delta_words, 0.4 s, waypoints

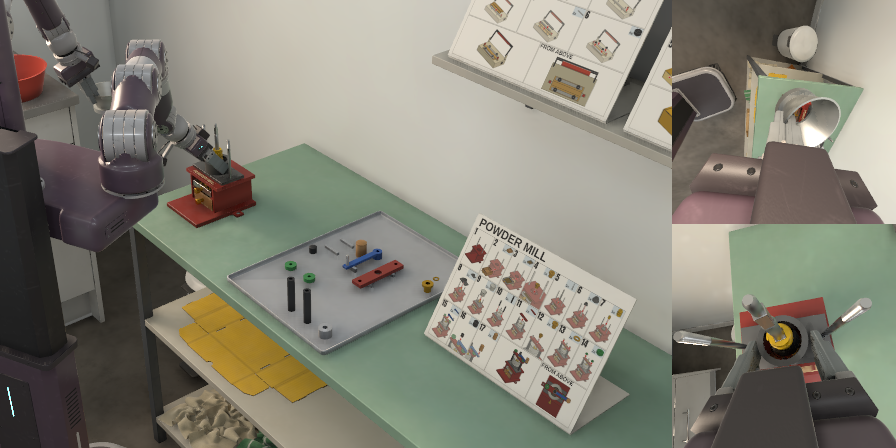R -322 1305 2448, 49 77 41, 64 0 -77, 73. L -614 1104 2420, 27 93 23, 72 -36 60, 4. Base. Camera 2276, 0 52 85, 100 0 0

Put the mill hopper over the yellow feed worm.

R right 10 up 121 near 13 ccw 3 L right 0 tipaway 0 close 4 B500500500
